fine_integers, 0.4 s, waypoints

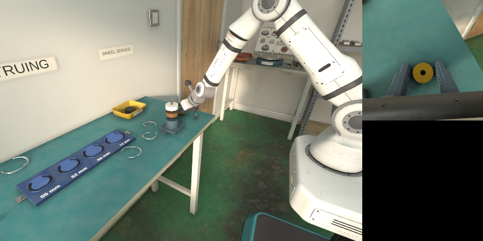R 687 -141 17, 63 -25 -73, -37 -93 0, 41. Base. Camera 295 647 460, 39 -78 -49, -89 -45 1
68689,-14135,1651,27505,-5323,10769,4095,0,0,0

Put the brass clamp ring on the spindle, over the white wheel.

68698,-14136,1723,27500,-5331,10761,95,19,0,0
